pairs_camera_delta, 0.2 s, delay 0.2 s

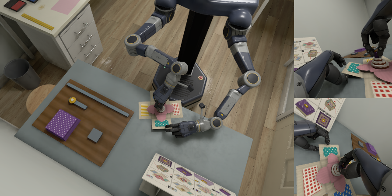R 81 40 1052, -5 51 86, -68 62 -40, 3, tips 15 39 124, 24 57 125, 5 58 124, -10 43 56, -22 41 51. L 121 160 1026, -79 19 59, 59 -3 81, 28, tips 15 -25 124, 24 -68 125, 6 -69 125, -10 -40 66, -21 -39 59. Base. Camera 1020, 1 -44 -90

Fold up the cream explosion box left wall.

R: position x=+0 y=+2 z=+3 rotation rx=+1.3 ry=-0.1 rz=+0.1 grip=-3 thumb thumb_x=+2 thumb_y=+18 thumb_z=-7 index index_x=-2 index_y=-9 index_z=-3 middle middle_x=+0 middle_y=-9 middle_z=-4 ring ring_x=+0 ring_y=+0 ring_z=+0 little little_x=+0 little_y=+0 little_z=+0 | L: position x=+0 y=-14 z=-13 grip=+1 thumb thumb_x=+0 thumb_y=+0 thumb_z=+0 index index_x=+0 index_y=+0 index_z=+0 middle middle_x=+0 middle_y=+0 middle_z=+0 ring ring_x=+0 ring_y=+0 ring_z=+0 little little_x=+0 little_y=+0 little_z=+0
